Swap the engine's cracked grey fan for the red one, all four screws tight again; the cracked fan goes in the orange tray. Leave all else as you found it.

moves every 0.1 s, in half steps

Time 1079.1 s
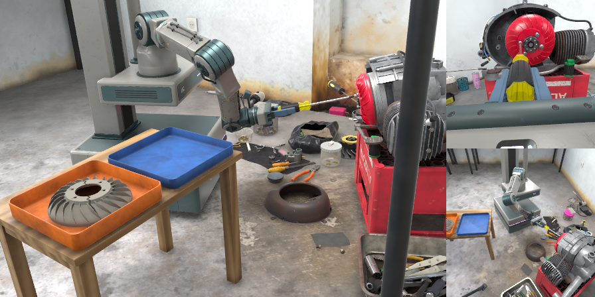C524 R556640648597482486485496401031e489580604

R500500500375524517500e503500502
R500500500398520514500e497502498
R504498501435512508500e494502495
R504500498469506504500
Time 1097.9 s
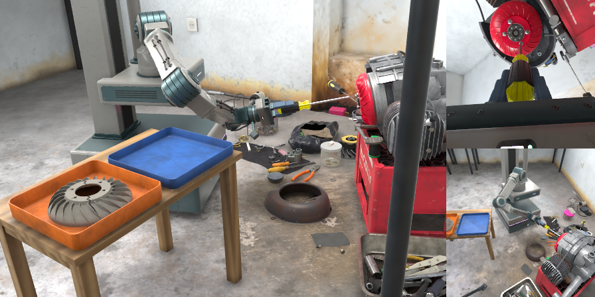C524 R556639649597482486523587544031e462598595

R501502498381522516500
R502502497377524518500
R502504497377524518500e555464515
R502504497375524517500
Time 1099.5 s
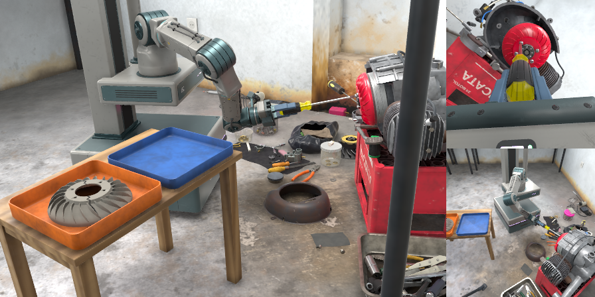C524 R557640648597482486477422442031e489579605

R501496496
R501496496500502500500
R501496496
R499496494
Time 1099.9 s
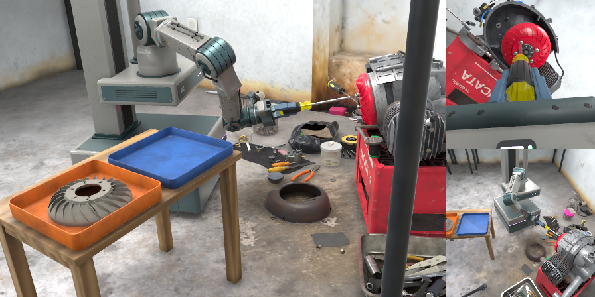C524 R557639648597482486477422442031e489579604

R499496494
hold
R504498498
R508500503
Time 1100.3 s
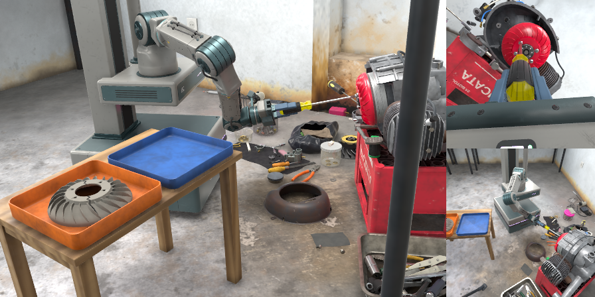C524 R557639647598483487478422442031e489577604

hold
hold
hold
R502500501543492493500
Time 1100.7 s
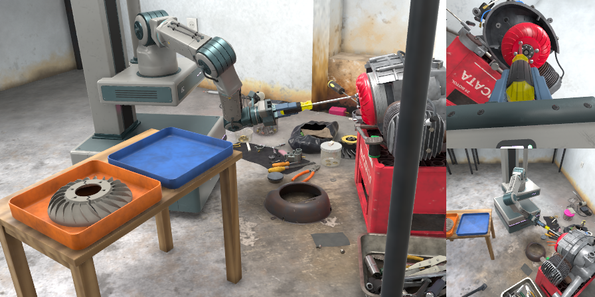C524 R557639648597482486477422442031e490578605

R503502502587484486500
R503502502610480482500e438548469
R502500504612480483500
R502498504612480483500
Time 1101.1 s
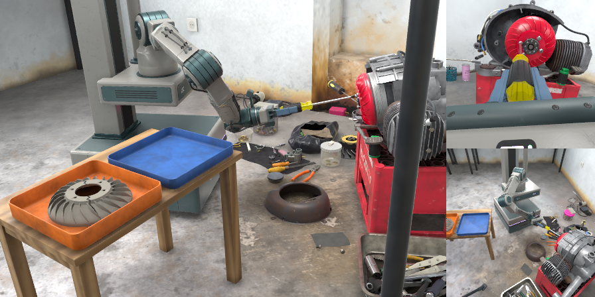C524 R558640648597482486484487402031e479586599

R502498504612480483500
R502498504612480483500e441548487
R502496504612480483500
R502496504612480483500
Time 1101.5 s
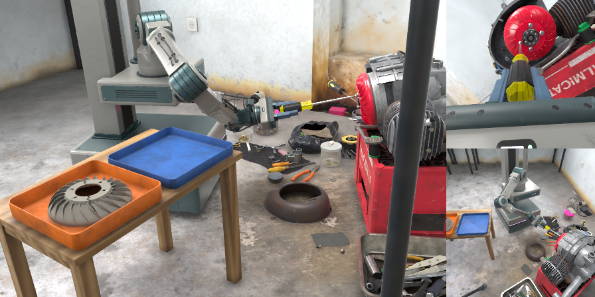C524 R558640649597482486500561421031e468595597

R502496501610480482500
R502494501612480483500e476520499
R500494500612480483500e496502499
R501494498612480483500e497502500
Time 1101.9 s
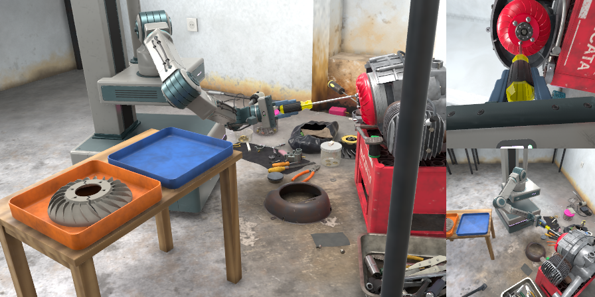C524 R558639650597482486516598487031e462599596

R501496498610480482500e498500499
R500494497612480483500e488508499
R500496497605482485500e498500499
R501498496569488490500
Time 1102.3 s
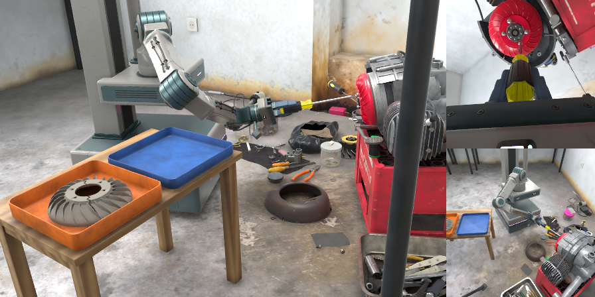C524 R558638649597482486523583552031e460600596

R501500498529496495500e507496501
R494500501
R488502503492504501500
R487502500451512508500
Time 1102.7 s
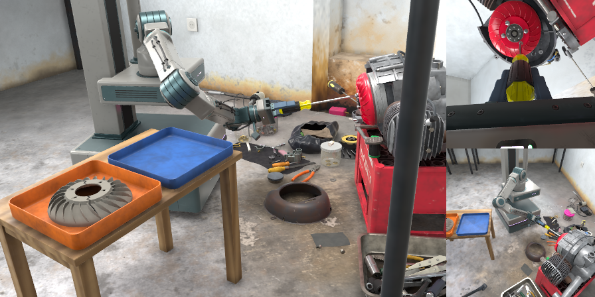C524 R556639649597482485523578559031e461599596

R494502498406518513500
R501502496381522516500
R504502495377524518500
R502502497377524518500e556460513
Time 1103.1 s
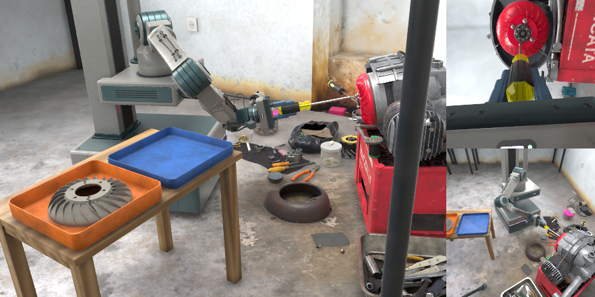C524 R556639648597482485515597481031e471591597

R501500496377524518500
R501500496375524517500e554464519
R502502497375524517500
R501502496377524518500
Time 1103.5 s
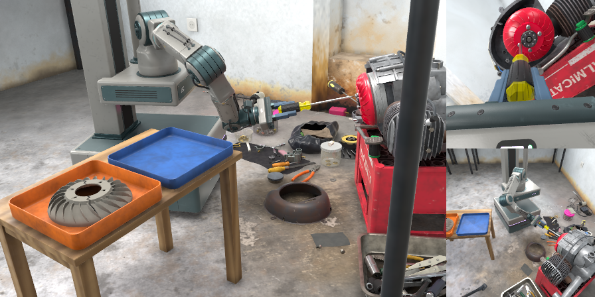C524 R556639648597481486497548412031e482583600

R502500497377524518500e552468528
R501500498375524517500e535478520
R500500500375524517500e519492512
R500500500375524517500e508494503
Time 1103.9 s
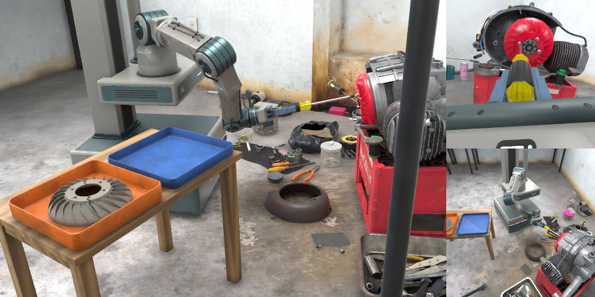C524 R556639647597481486480464409031e490578605

R500500500382524518500e505500504
R503498500415518512500e497502498
R504498501452510506500e488510493
hold
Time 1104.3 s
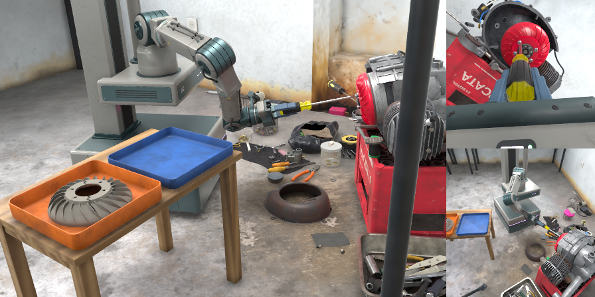C524 R557639647597481485476423441031e489579604

R503500502494500501500
R502502504
hold
R504502505
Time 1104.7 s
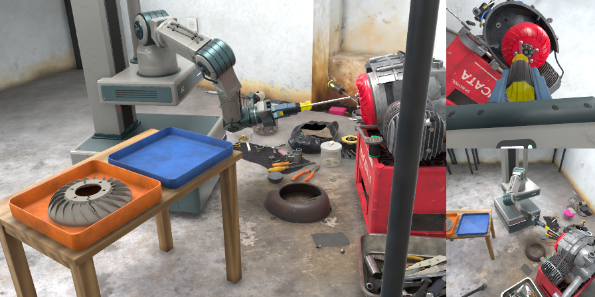C524 R557640648597482485477422442031e489580604

hold
R502502504
hold
R503498500
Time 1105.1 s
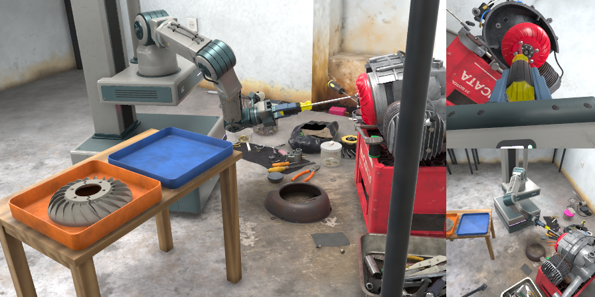C524 R557640648597481485476422442031e489580605

R505496496
R504496495
hold
hold
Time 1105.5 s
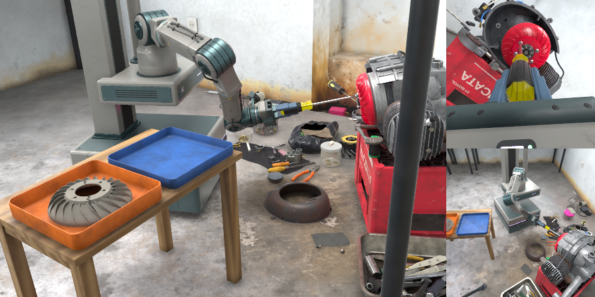C524 R558639648597482486477422442031e489579604

hold
R503500500542492495500e472516484
R503500502585482488500
R503500502611478485500
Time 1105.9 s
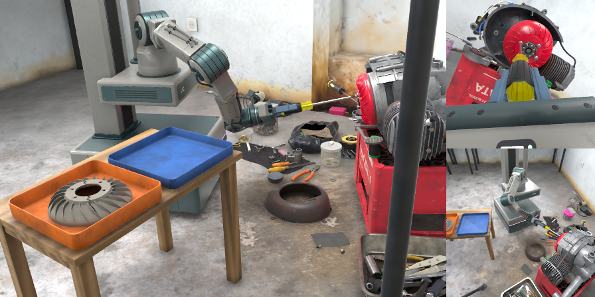C524 R558640648597482486479450416031e484582602

R504500505612480483500
R502500504612480483500
R502498504612478483500e437550484
R502496504612478483500
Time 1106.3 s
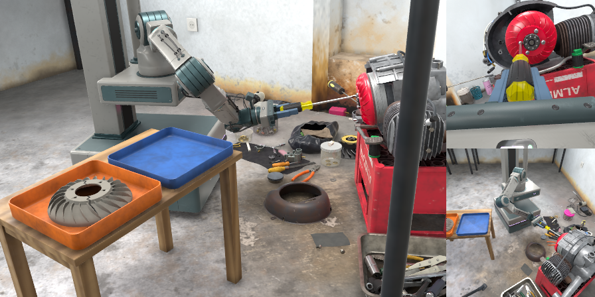C524 R558640649597482486491526404031e473591598

R502496504612480483500
R502496504611480485500
R502496501611478485500
R502496501612478483500e473522499
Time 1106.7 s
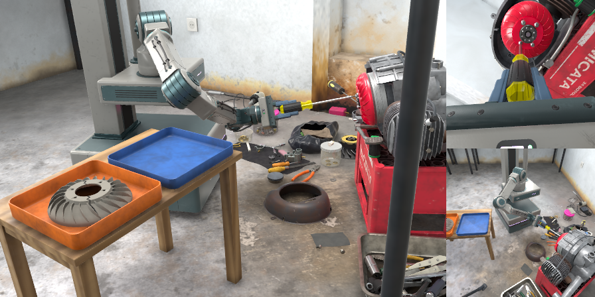C524 R558639649597482486509586449031e462599596

R502496501612480483500e496508502
R500494500611480485500e500500500
R501494498611478485500e503496500
R501494496612478483500e497496498
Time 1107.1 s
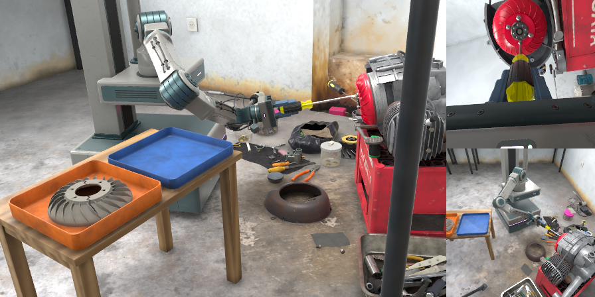C524 R558639650597482486521594525031e461600596

R501496496605480485500e503494500
R501498498569488490500
R501498498529496495500
R503500500506500499500
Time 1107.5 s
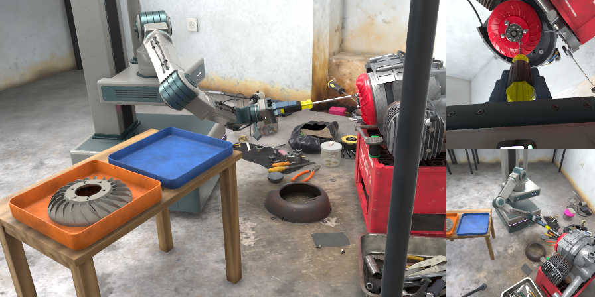C524 R558638649597482486523575562031e460600596

hold
hold
R494500501
R487502500492502501500
R487504500451510508500
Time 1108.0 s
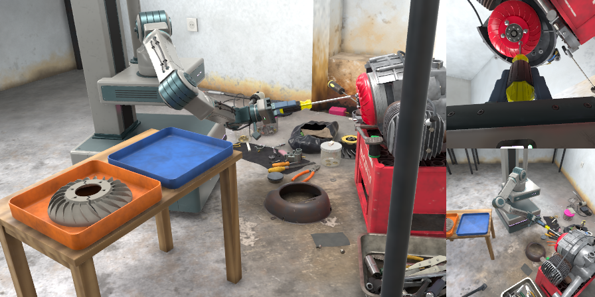C524 R557638649597482486523576561031e460600595

R496504499407518512500
R503502500381522516500e565454508
R502502497375524517500
R502502497375524517500
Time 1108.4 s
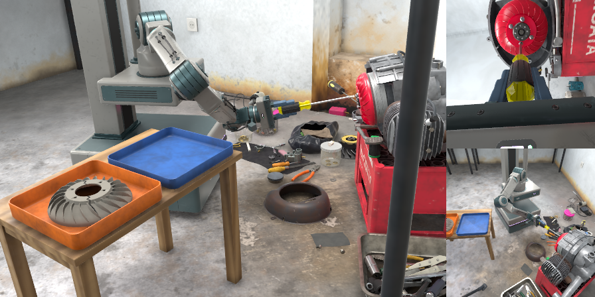C524 R556639649597482486517598491031e470592596

R501502498377524518500
R501502498377524518500
R501504498375524517500
R502504497375524517500
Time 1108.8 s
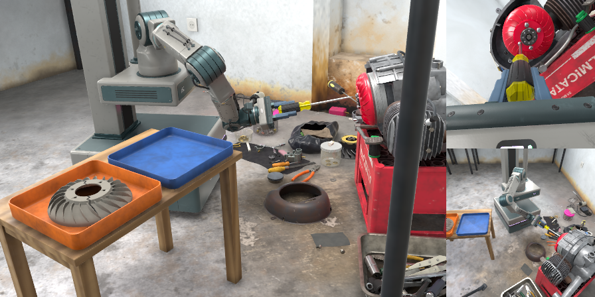C524 R556640648597482486499557418031e483583601

R502502497375524517500e544474524
R501500498375524517500e520490513
R500500500377524516500e503502502
R500500500377524516500e503502502
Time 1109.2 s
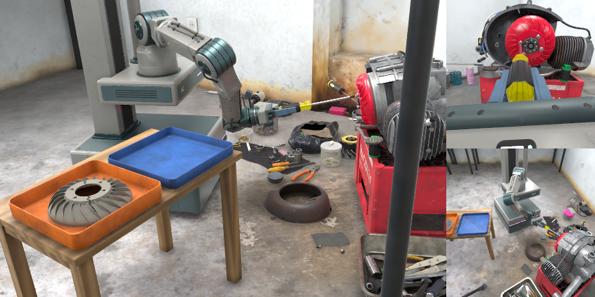C524 R557640648597482486482474405031e490579605

R500500500384524516500e508496503
R503498500415518512500e502500501
R504498501454510507500e489508494
R502496497482504501500
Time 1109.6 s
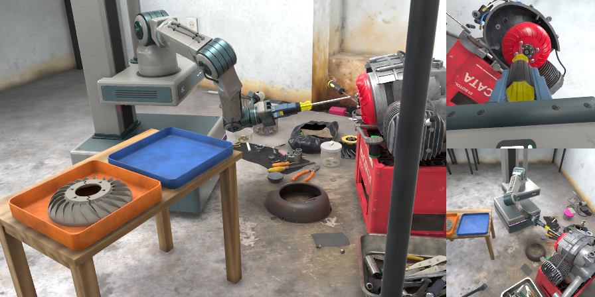C524 R557640648597482485476424440031e489580605

R502498497494500501500
R501496496
R501496496
R501496496
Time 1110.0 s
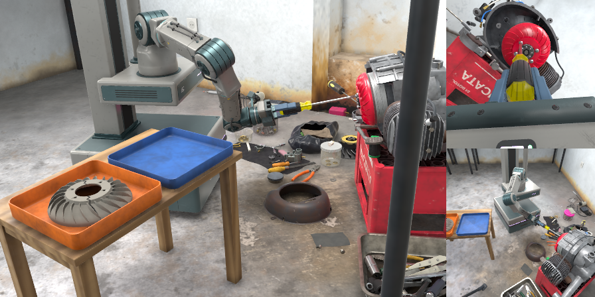C524 R557639648597482486477422442031e489579604

R501496496
R501496496
hold
R504498498
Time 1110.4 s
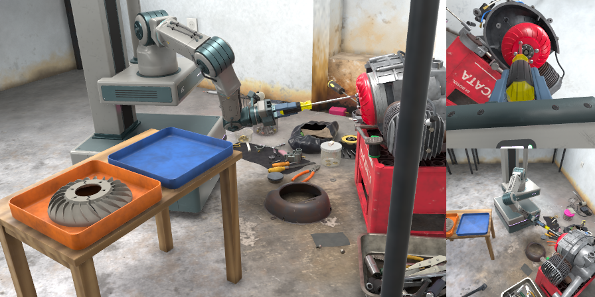C524 R557639647598482487478422442031e488578604

R506500502
R506500502
hold
hold
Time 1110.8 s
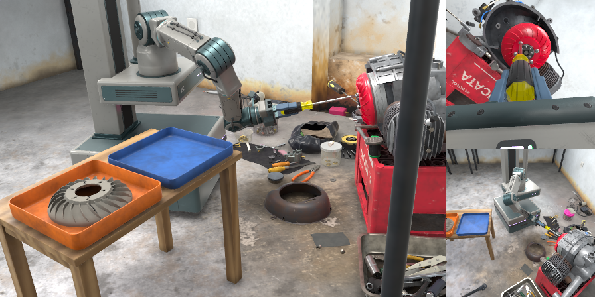C524 R558639647597482486477422442031e489579604

R503500502543492493500e471524485
R503502502588484487500
R504502505615480483500
R504500505616480484500
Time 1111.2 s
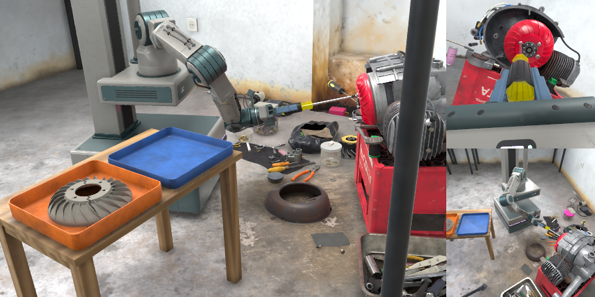C524 R558640648597482486480460411031e481585600

R504500505616480484500
R502498504615478483500
R502498504616478481500e439552488
R502496504611480485500
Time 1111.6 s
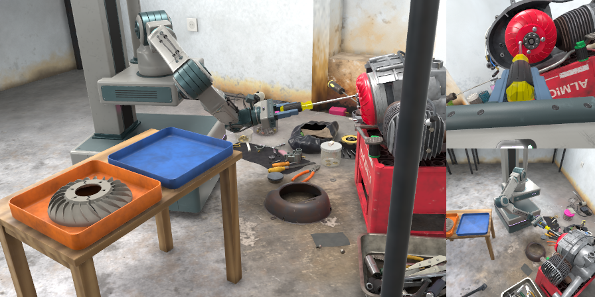C524 R558640649597482486494538408031e470594597

R500496503583486488500
R502496501549492492500
R500498500531494493500
R502498501526496495500
